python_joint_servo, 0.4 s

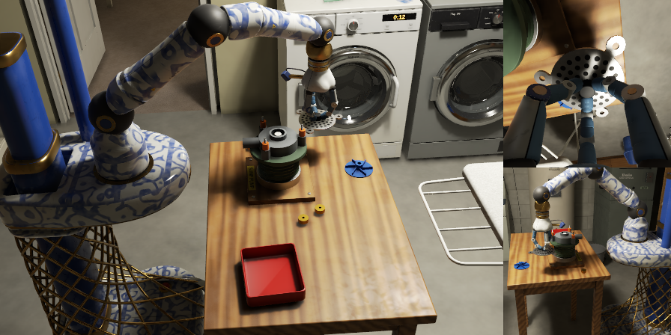R joints 5 46 35 74 -26 68 -13, 595 148 938, -1 0 -100, 71 71 -1, 15, tips 0 -15 146, 13 8 146, -15 8 146. Torso joints 507. Base. Camera 410 -1197 1784, -1 80 -61, 100 -3 -4
arm.servo_j([0.084, 0.797, 0.607, 1.300, -0.455, 1.188, -0.236])
arm.gripper.move(0.015)
arm.move_thumb(0.000, -0.015, 0.146)
arm.move_index(0.013, 0.008, 0.146)
arm.move_middle(-0.015, 0.008, 0.146)
torso.move(0.507)
base.move(0.000, 0.000, 0.000)

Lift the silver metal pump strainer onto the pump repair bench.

arm.servo_j([0.019, 0.971, 0.554, 1.259, -0.521, 1.042, -0.256])
arm.gripper.move(0.001)
arm.move_thumb(0.000, -0.001, 0.139)
arm.move_index(-0.006, -0.002, 0.134)
arm.move_middle(0.004, -0.002, 0.135)
